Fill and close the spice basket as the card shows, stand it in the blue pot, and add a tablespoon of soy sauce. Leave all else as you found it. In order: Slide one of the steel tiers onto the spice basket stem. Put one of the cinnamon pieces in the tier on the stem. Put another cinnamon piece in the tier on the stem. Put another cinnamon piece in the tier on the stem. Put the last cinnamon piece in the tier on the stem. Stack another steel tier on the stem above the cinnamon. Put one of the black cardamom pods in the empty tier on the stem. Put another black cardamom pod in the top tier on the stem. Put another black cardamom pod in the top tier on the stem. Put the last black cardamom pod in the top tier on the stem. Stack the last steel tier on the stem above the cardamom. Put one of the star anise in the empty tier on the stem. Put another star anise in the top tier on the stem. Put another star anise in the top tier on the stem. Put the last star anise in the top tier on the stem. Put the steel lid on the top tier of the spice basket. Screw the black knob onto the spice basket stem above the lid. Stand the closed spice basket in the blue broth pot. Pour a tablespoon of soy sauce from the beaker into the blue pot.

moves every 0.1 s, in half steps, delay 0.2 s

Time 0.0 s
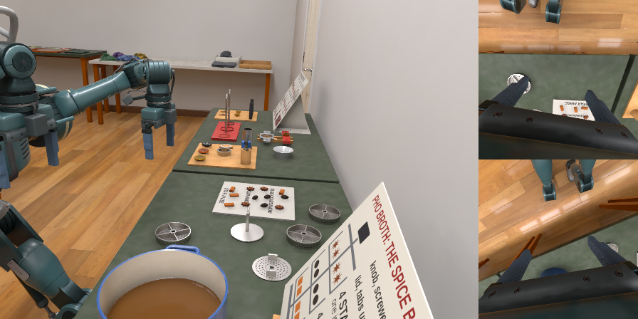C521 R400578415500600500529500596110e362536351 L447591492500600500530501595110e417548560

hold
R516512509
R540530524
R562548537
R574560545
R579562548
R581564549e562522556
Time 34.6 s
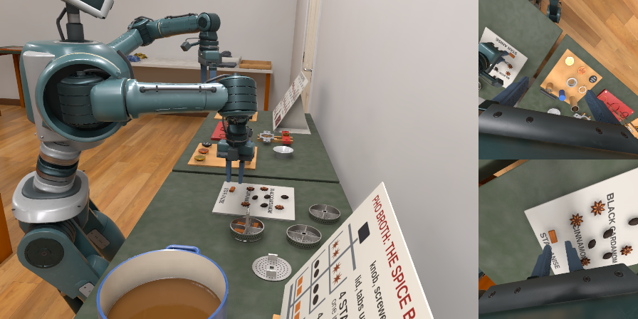C521 R500623518500600499598500478027e500542449 L474560573500600500468500595110e409516610

hold
hold
hold
R499516497
R497532497
R496534498500502500500
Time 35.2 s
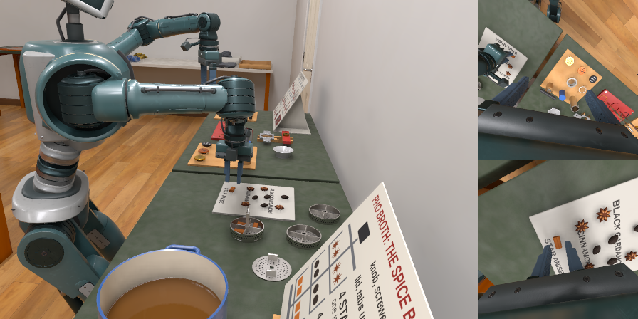C521 R500624520500600500598500479027e499543451 L474560573500600499468501595110e409516610

R498526499
R500514500
hold
hold
R498500499500500500483
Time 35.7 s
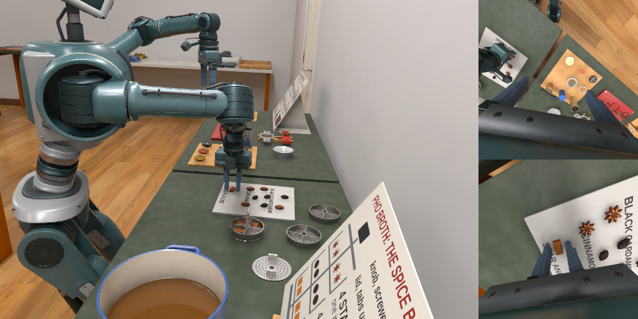C521 R499631520500600500597500478027e499547452 L474560573500600499468501595110e409516610

R500502500
hold
hold
hold
hold
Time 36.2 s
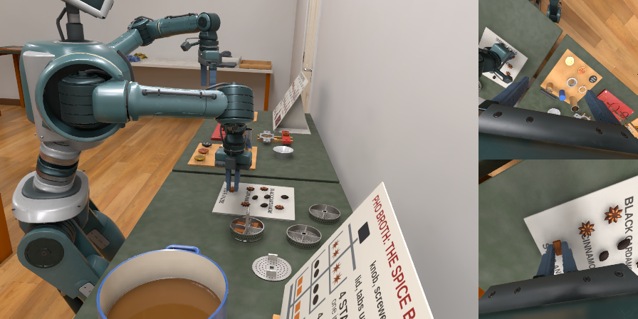C521 R499631520500600500597500478014e499547452 L474560573500600499468501595110e409516610

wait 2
R500470496
R502440486
R509430458
R513438427
R517450409500502500500
R518460401
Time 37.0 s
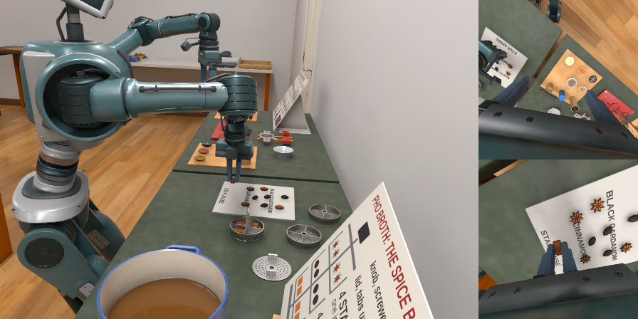C521 R501618511500600500597500478014e501538441 L474560573500600499468501595110e409516610

R519466399500502500500
R520470398e485474398
R519476395499502502500
R519482395497502501500
R519488393
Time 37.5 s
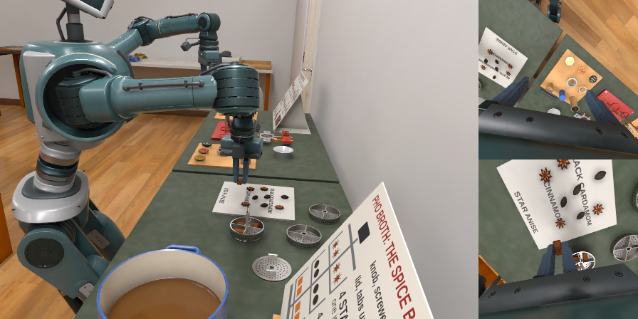C521 R505610487501600501597500476014e500532418 L474560573500600499468501595110e409516610

R519492393498502499500
R519498393500504500500
R519510399e451506421
R515538430e472514458
R511560468
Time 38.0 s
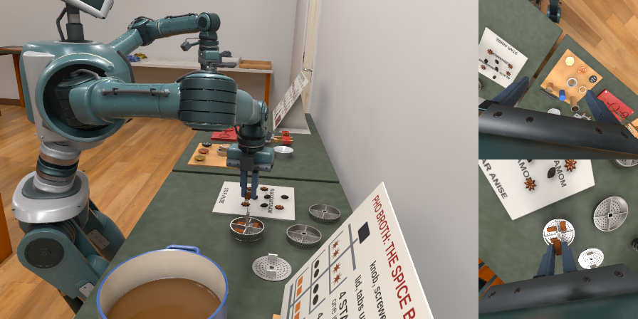C521 R510608456500600501597500474014e487533388 L474560573500600499468501595110e409517610

R508570497
R506566511
R505554515
R502542512
R502524505
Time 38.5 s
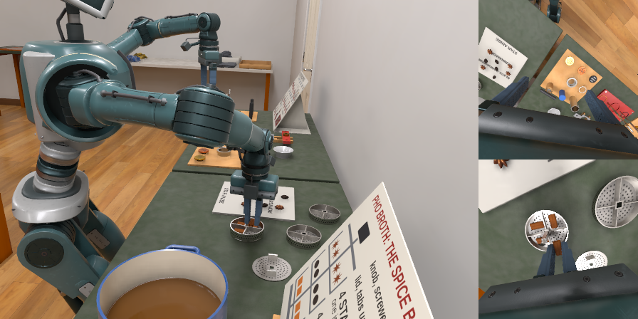C521 R513624454500600501596500474014e489539390 L474560573500600499468501595110e409516610

hold
hold
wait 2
R499498502497500501500
R498498504497502501510
R500500504500502500509
